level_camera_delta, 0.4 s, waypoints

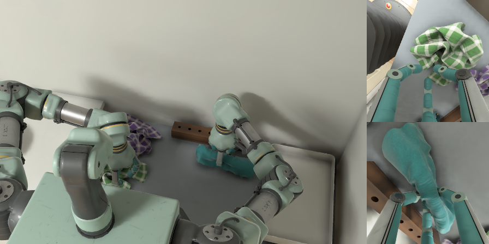R 130 1178 853, -1 100 -1, -96 -1 -28, 12, tips 0 -13 145, 15 10 146, -11 3 145. L -183 1138 753, 0 100 0, -73 0 68, 27, tips 0 22 146, 19 -11 146, -19 -11 147. Camera 1205, 0 76 65, 100 0 0

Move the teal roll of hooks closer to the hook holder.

R500499502500500500520t500489501i505502500m490510501 L500500500500500500501t500500500i500500500m500500499
